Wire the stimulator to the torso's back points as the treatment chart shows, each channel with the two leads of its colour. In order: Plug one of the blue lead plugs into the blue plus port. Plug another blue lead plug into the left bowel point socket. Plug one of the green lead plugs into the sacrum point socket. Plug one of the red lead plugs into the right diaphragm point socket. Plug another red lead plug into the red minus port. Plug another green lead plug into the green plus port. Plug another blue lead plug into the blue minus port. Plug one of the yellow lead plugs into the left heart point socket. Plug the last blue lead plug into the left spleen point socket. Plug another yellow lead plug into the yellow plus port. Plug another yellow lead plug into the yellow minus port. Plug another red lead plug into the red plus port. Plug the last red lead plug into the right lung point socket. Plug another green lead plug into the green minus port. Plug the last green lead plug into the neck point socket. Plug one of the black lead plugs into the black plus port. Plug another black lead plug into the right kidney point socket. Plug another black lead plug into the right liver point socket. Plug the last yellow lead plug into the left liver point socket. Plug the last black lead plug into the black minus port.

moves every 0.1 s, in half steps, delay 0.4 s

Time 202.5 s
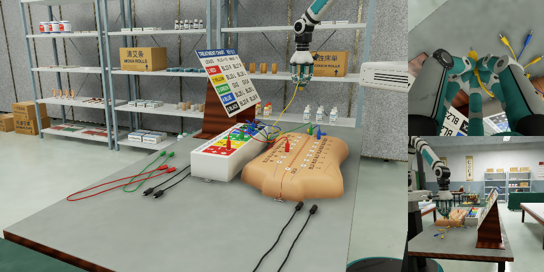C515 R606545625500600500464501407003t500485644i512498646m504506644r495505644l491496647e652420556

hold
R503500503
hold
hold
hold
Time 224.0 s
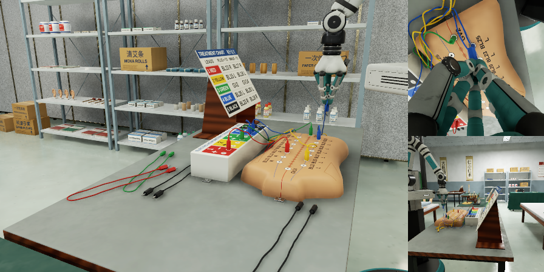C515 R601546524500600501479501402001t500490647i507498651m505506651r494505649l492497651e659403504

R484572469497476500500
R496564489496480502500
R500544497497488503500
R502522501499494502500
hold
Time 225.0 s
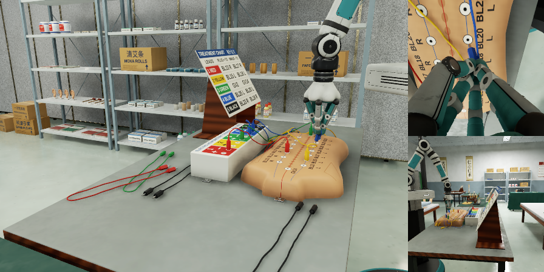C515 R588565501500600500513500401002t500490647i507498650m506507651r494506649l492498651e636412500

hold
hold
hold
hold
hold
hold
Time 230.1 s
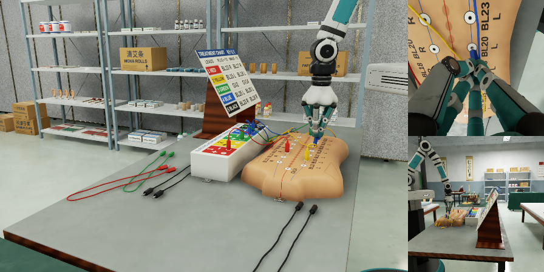C515 R588568506500600499513499401003t500490647i507499650m506507652r494506649l493499650e633414502

R503520503t500513492i477507486m484479485r514483486l523508486
R503520500t500514491i475508485m483478484r515482485l525509485
R503516500t500515491i474508484m483477483r516482484l526509484
Ri473509483m482477482r517482484l527510483
Rt500516490i472510482m481476482r518481483l528510482
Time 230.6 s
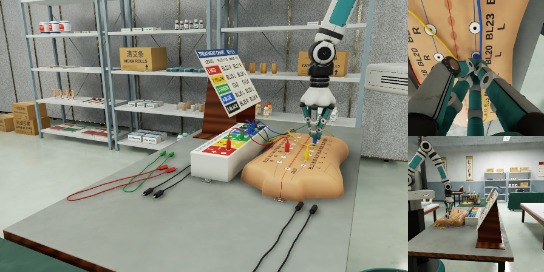C515 R588570508500600499513499401002t500489647i507498650m505506651r493505649l493497651e631416504

Rt500517489i471510481m481475481r519480482l530511481
Rt500518489i470511480m480474480r519479481l531511480
R503514503t500515490i474509483m483478483r517483484l526510483
R503512503t500504495i490503492m492491492r508495492l511504492
R502510501t500493499i509497498m505508498r498508497l491498498
R502508501t500490500i514496498m508512498r495512498l486496498
R503488503i519494498m510516497r494513499l481495497
R504458501i512496497m508513495l489497497
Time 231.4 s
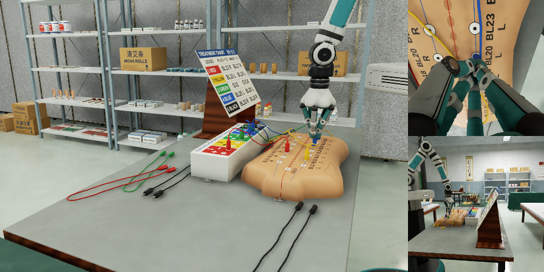C515 R588571508500600500513500401004t500488646i507497651m506506651r493505648l492497651e631416504

R511430506502508501500i504499498m503506497r498504500l497499498
R515412517502518501500i499501499m499499499
R531420541500530500500i498501501m498497502r501499501
R551442567498540499500
R564470586498544499500
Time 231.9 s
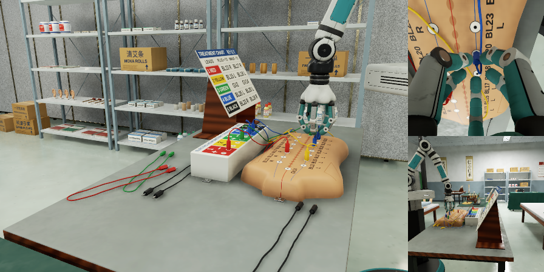C515 R588563508500600500511500401029t500479647i522493646m514520645r487518646l478493646e638411503

R568490594501546498500
R571498596501546498500
R571500596501546498500
R571502596501546498500
R571502596501546498500
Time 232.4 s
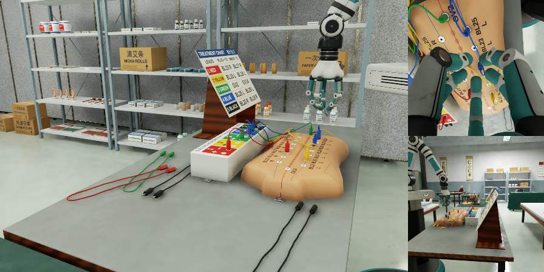C515 R603550529499600500471499404026t500479647i520494647m512517647r488517647l480493646e657404507

R569514592501546498500
R566534587501546498500
R549556566501544498500
R528570536503544500500
R513568513503538500500
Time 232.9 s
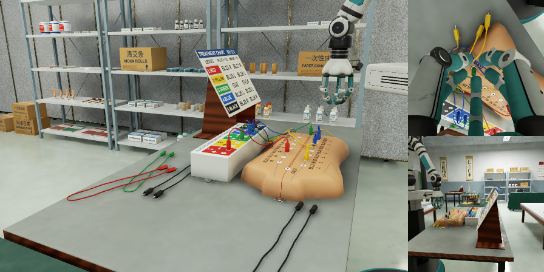C515 R622552555499600499433499426026t500479647i520494647m512517647r488517647l480493646e662404515

R506554505501526498500
R504532501501514498500
hold
hold
hold
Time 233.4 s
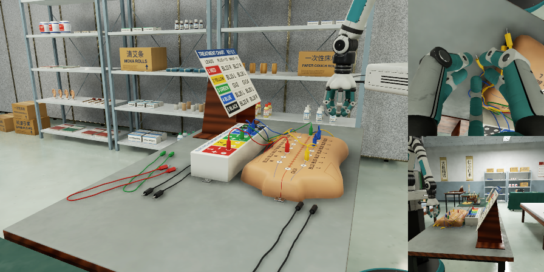C515 R627567562500600499413499450026t500479647i520494647m512517647r488517647l480493646e653411532

R498500499
R482500500
R466502501
R454518499500504500500
R454536499500510500500
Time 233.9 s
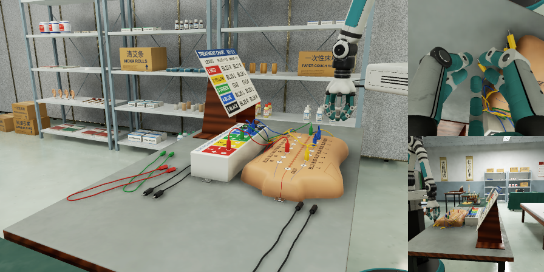C515 R627569562500600500412500452026t500479647i520494647m512517647r488517647l480493646e652412533

R472548500500514500500
R490552500500514503500
R500544500500512503500
R501530498502508501500
R501514498
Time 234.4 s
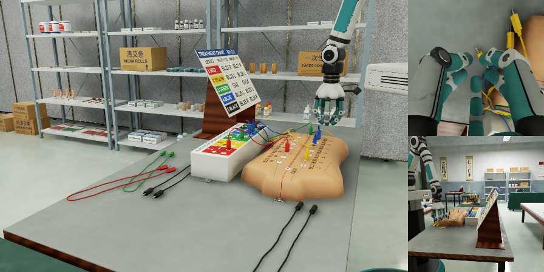C515 R616576562501600500409501458026t500479647i520494647m512517647r488517647l480493646e642418537

hold
hold
Rt500501500m504506499r496506499l501500501
hold
Rm505506500r496506499
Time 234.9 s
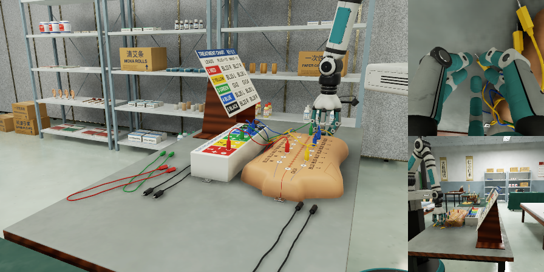C515 R616584563500600500407500463026t500479647i520494647m512517647r488517647l480493646e638424541

Rm505506501r495506501
Rr496505501
hold
hold
hold
hold
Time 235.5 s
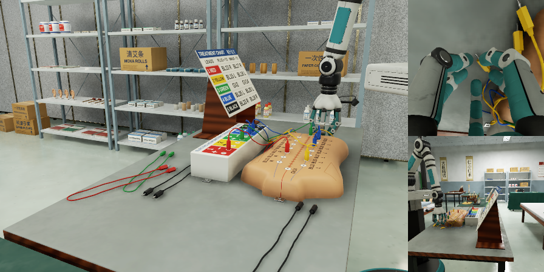C515 R616584563500600500407500463037t500480647i520494647m518524646r483524646l481493647e638424541

R504518498
R505536497
R505538497
R501532498
R501522498
R503514500
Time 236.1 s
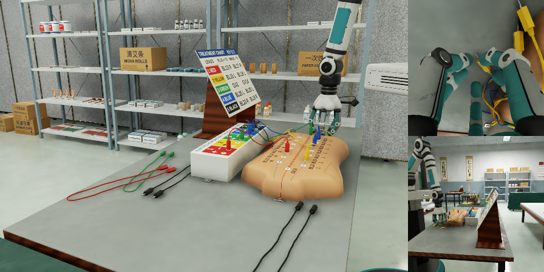C515 R616586562500600500407500463041t500480647i520494647m519526647r481527647l481493647e636427543

hold
hold
R501500498
Ri499500500l500501500
Rm498497500r502497500l500501499
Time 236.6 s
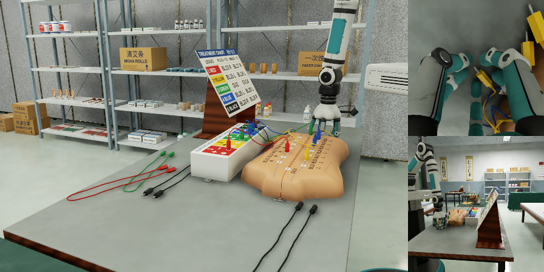C515 R616593562500600500407500463041t500480647i520494647m519526647r481527647l481493647e633431546

Ri499500499m495494501r504494501
hold
Rm495495501r504494501
Rm495495501r504494501
Ri501500501m495495500r504494500l500500501
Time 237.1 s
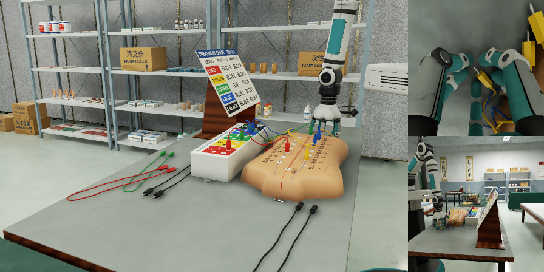C515 R616593562500600500407500463039t500480647i519494647m519525647r482526647l481494646e633431546

Rm495494500r504494500
hold
hold
hold
R511504509498490499500m499501498r503499497
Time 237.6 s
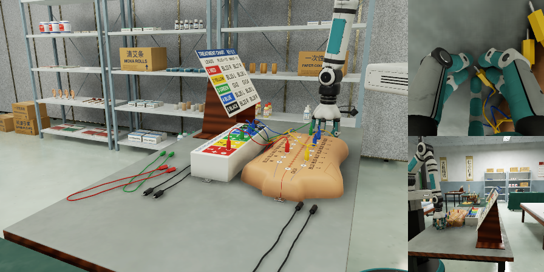C515 R616593562499600500407500463027t500480647i519494646m513518648r486518649l481494646e633431546

R513502519498478499500m501504499r503502498
R514502524500474500500m501506499r503503498
R512500523503474500500m499504498r505502497
R514500521501474498500m495500498r506499497
R512498523500472500500m492495497r506495497
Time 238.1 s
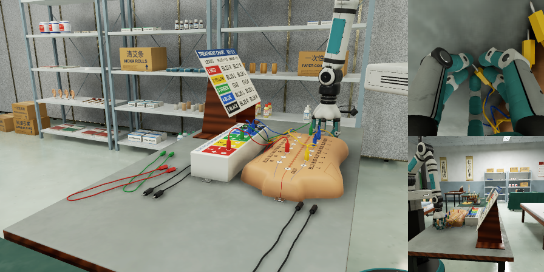C515 R617593564500600499410500456024t500480647i519494647m513516648r487516648l481494647e634431547

R509498528500470500500m491494498r506492497
R505498532500468500500m492495499r505492498l499499500
R503498534500466500500m492496500r505493499
R505498535502466501500m490496498r506495499
R503500534502466501500m490496497r506499500
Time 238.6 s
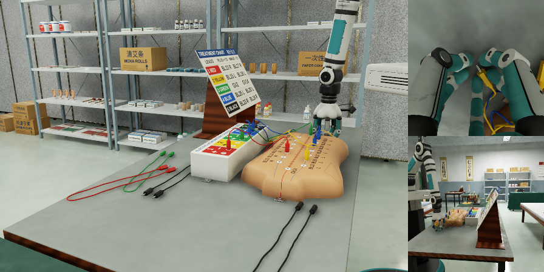C515 R620593571500600500425500434024t500480647i519494647m513517647r489516646l481494647e637432551

R502500535501466498500
R502500535501466498500
R503502534502470501500
R504502521502482501500
Rm501500498r501506499
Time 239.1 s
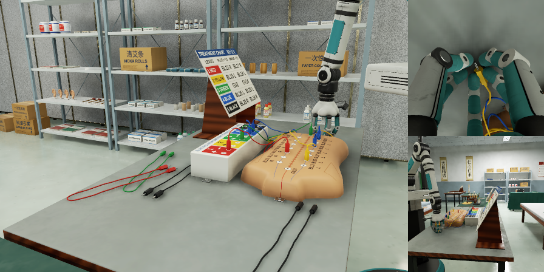C515 R620593581500600500450500413020t500480647i519494647m510515648r488511648l480493647e640434555

Rm504502499r502510500
R504500498500500500500m505504500r504512500
Rm503502499r505513499
Rm499499498r505508499
R501500498m494494496r504501498
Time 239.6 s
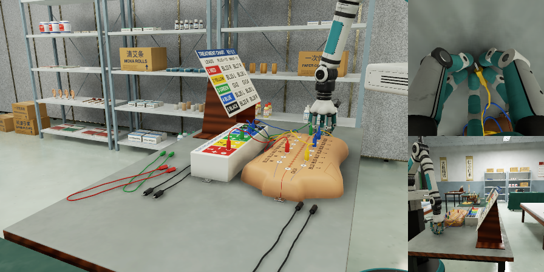C515 R620593586500600500464500407022t500480647i519494647m511516648r488512647l480493647e641435556

hold
hold
hold
R503498515500494500500
R500498531500488500500
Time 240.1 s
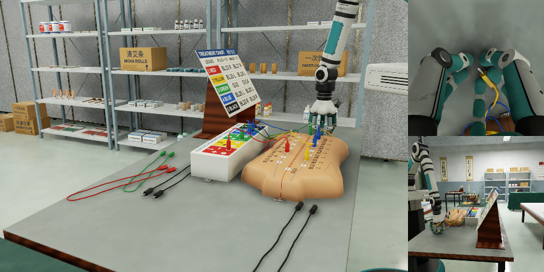C515 R620593585500600500464500407029t500480647i519494647m515517646r491523646l480493647e641435556

R500500538500486500500
R501500537500486500500
R501498537502486501500m497500501r498490500
R503498538502486501500m493498501r495487500
R501500540501486498500m491497500r495487500
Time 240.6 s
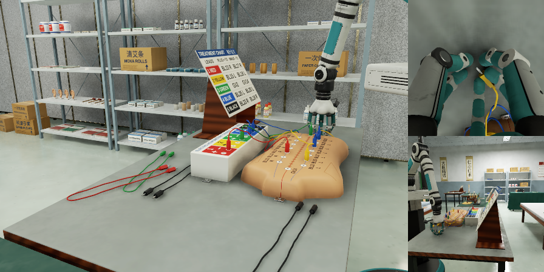C515 R620593591500600499470499404027t500480647i519494647m513515646r490522646l480493647e642436558

R501500537501488498500m496498500r499493500
R499498536502488501500m502500500r503501500
R500498528502490501500r504504500
R501498514500494500500m504502500r504506500
Rr501503500
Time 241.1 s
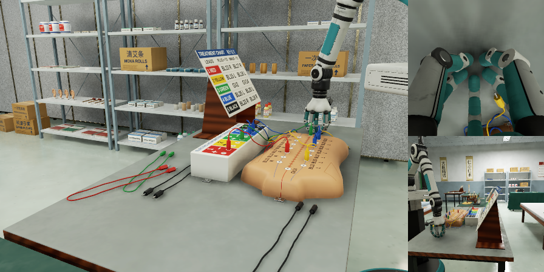C515 R620593601500600500482500402020t500480647i519494647m506514647r485511647l480493647e643440562

hold
R501492498t500499500m502502500r498502500
R503478500
R503460500
R503446500
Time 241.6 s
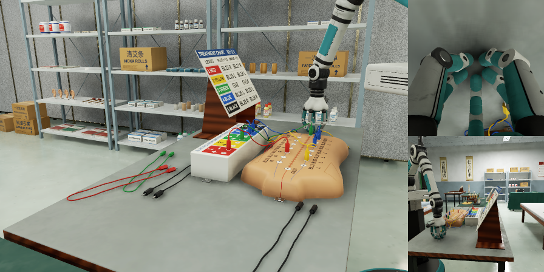C515 R619593605500600500488500401021t500480647i519494647m510515646r490515647l480493647e644441563

R501438498
R501430498
R501428498
R503438500
R503458500
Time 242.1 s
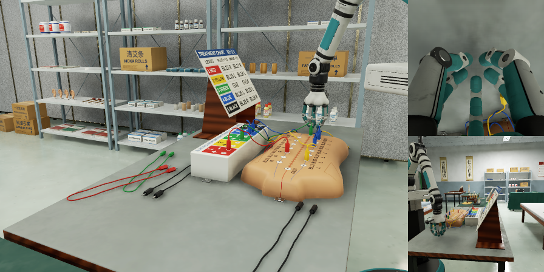C515 R619584606500600500488500401025t500479647i519494647m512516646r488516647l480493647e647433558

R503480500
R501494498
hold
hold
B499501500
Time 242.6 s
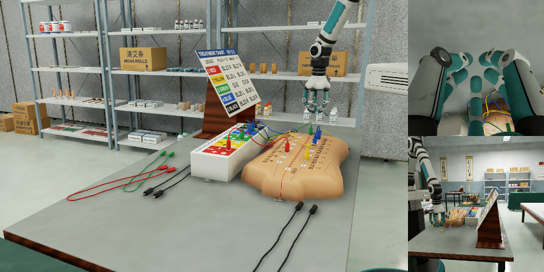C515 R619569606500600500488500401025t500479647i519494647m512516646r488517647l480493647e650425552

B492506500
B482514500
B472522500
B466527500
B464528500
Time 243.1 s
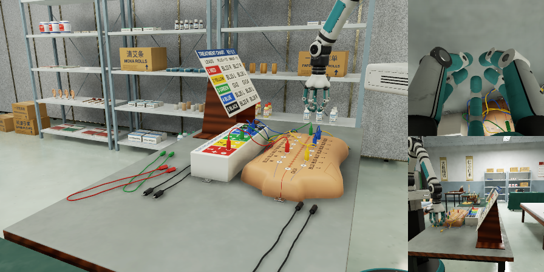C515 R619569604500600499488499401025t500479647i519494647m512516646r488517647l480493647e650425550

B467526500
B473521499
B482513499
hold
hold
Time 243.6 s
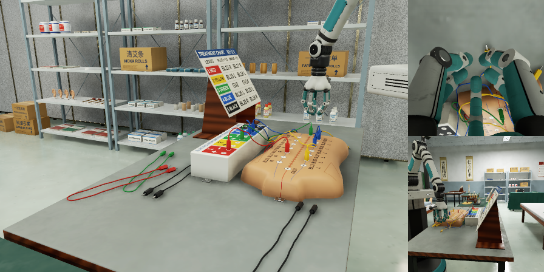C515 R611569583500600500488500401025t500479647i519494647m512516646r488517647l480493647e643425530

hold
hold
hold
hold
hold
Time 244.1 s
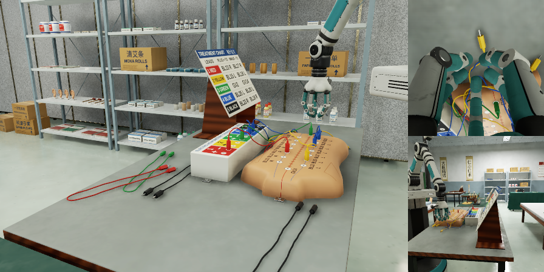C515 R611569578500600500488500401025t500479647i519494647m512516646r488517647l480493647e641425525

hold
R519498477
R538498451500504500500
R554498428499520502500
R564500415496540502500
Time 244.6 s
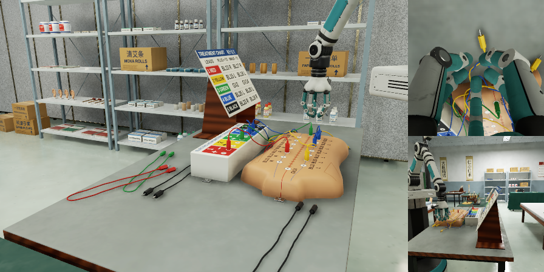C515 R610569578500600500488500401025t500479647i519494647m512516646r488517647l480493647e641425524

R571504406493558502500
R571514406493572502500
R556534425495578503500
R538552451495574503500
R520554475495554503500
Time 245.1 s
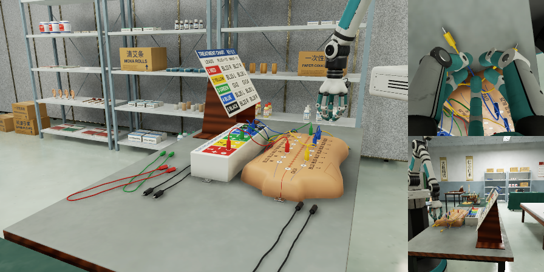C515 R624569558498600497461497408025t500479647i519494647m512516646r488517647l480493647e648417517

R508544491496534505500
R504524498499516502500
R504506498500504500500
hold
hold
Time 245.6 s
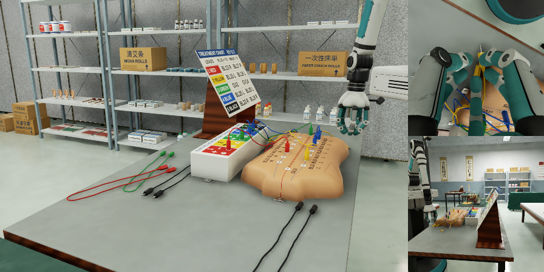C515 R633581546493600495417491445025t500479647i519494647m512516646r488517647l480493647e649421524

Rt500501500m505506500r496506500
hold
Rm505507500r495507500
Rr496505500
Rm502503500
hold
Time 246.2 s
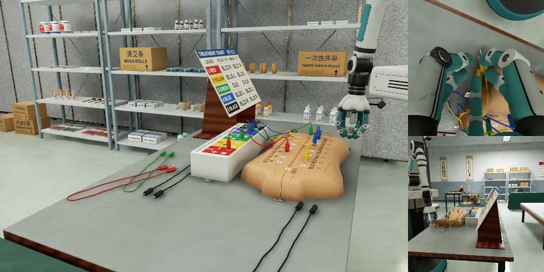C515 R633582546493600495416491446030t500480647i519494647m515520646r486520647l480493647e649422524

hold
hold
hold
R510510498
R515522497
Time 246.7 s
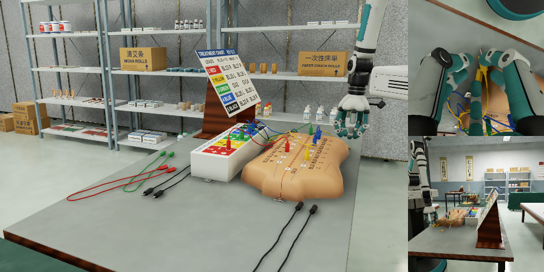C515 R633582546493600495416491446038t500480647i519494647m518525646r482525647l480493647e649422524

R513528497
R507528498
R504526498
R503520497
R501514498
R501510498
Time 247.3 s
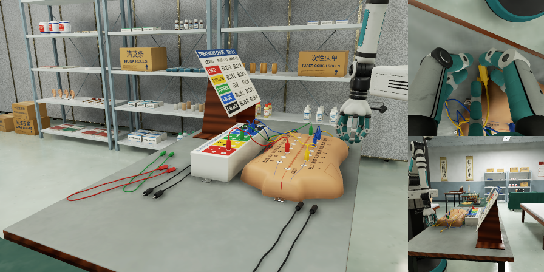C515 R635588546493600495416491446038t500480647i519494647m518525646r482525647l480493647e648426529

R501506498
hold
hold
hold
Rm496494501r504494501
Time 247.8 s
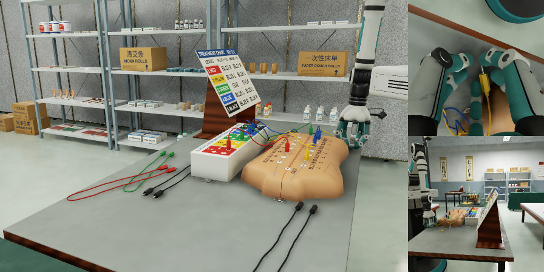C515 R635593546493600495416491446038t500480647i519494647m518525646r482525647l480493647e647430532

hold
Rm496494501r504494501
R503498500m495493499r505493499
Rm496495499
Rm494494498r505494498
Rm493494497r507494497
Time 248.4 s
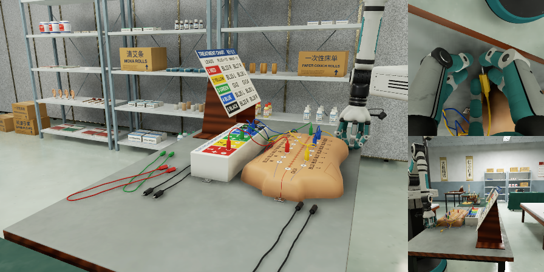C515 R635593546493600495416491446030t500480647i519494647m515519648r485519648l480493647e647430532

Rm491494497r509494497
Rm490495497r511495496
Rm489498497r512497496
Rm488502496r512500495
hold
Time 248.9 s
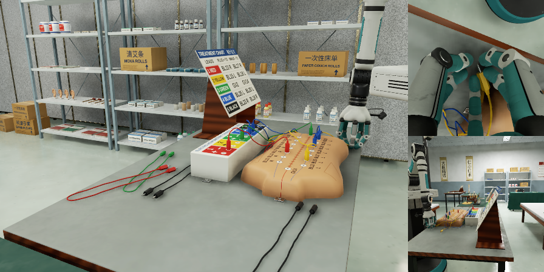C515 R635592546493600495416491446020t500480647i519494647m512512647r488513647l480493647e647430532

hold
R504498508501498498500
R505498519504496495500
R507498526505494494500
R507500526505492494500
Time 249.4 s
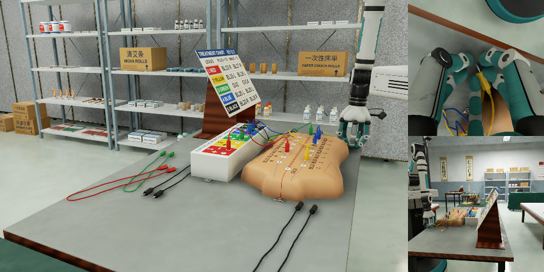C515 R635592546493600495416492446021t500480647i519494647m512513647r489514646l480493647e647430532

R507500526504492495500
R506498528504492495500
R504498529504490495500
R500500531503488497500
R498500534500488500500
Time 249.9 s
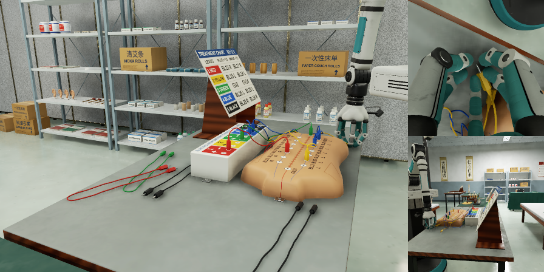C515 R636593553498600499419497441022t500480647i519494647m512514647r489515646l480493647e647431533

R497500536500488500500
R496500533500488500500
R496500533500488500500
R495500535502488501500
R495500535502488501500
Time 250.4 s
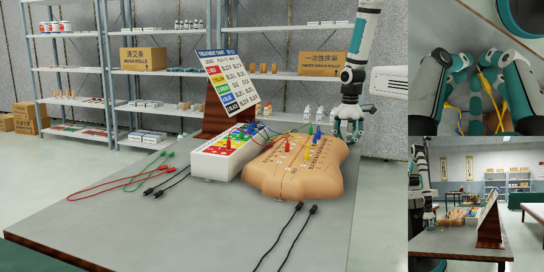C515 R636593563500600500427500432022t500480647i519494647m512513647r489515646l480493647e647433535

R500500523500490500500
R501500508
hold
hold
Rt500495500m503504500r497504500
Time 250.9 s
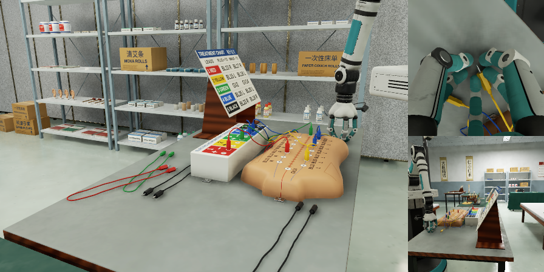C515 R635593571500600500434500425022t500480647i519494647m512513647r489515646l480493647e647435537

Rt500488499m504506500r496506500
Rt500487500
Rt500485500m504506499r496506499
Rt500489501m504507500r495507500
Rt500493500r497505500
hold
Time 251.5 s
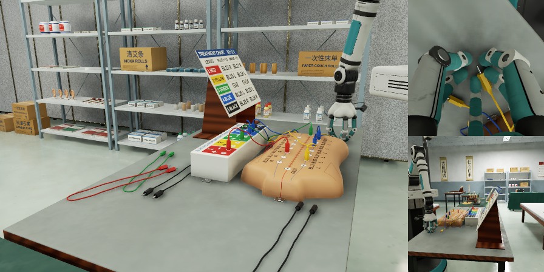C515 R634593571500600500434500425032t500473646i519494647m514517646r486518646l480493647e647435537

Rm500502501r500501501
hold
hold
R503482500
R500468497
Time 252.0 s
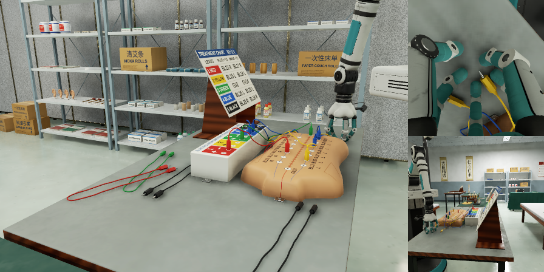C515 R634593571500600500434500425052t500460647i519494647m518525647r482525646l480493647e647435537

R491464485
R481468472
R474476469
R476484470
R487492481
hold
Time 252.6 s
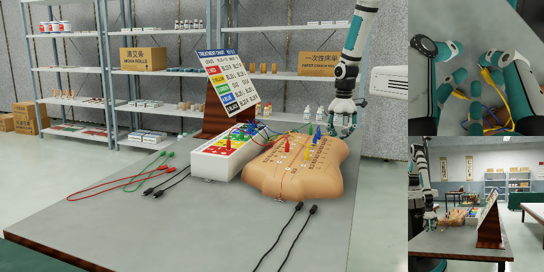C515 R633587569500600500434500425052t500459647i519494647m518525647r482525647l480493647e647430532

hold
hold
R498506496
R495516491503498500500
R493520489503496500500
